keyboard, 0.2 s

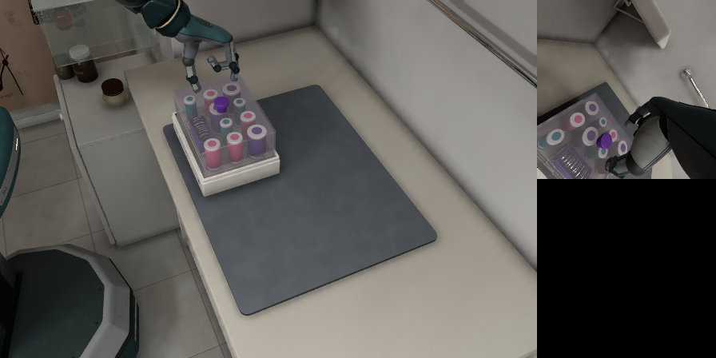R -93 575 741, 9 98 -18, 90 0 45, 39, tips 15 10 124, 16 84 125, 6 44 74. Base. Camera 773, 1 76 65, 100 -1 0

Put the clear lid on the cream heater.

> a19 r29 s4
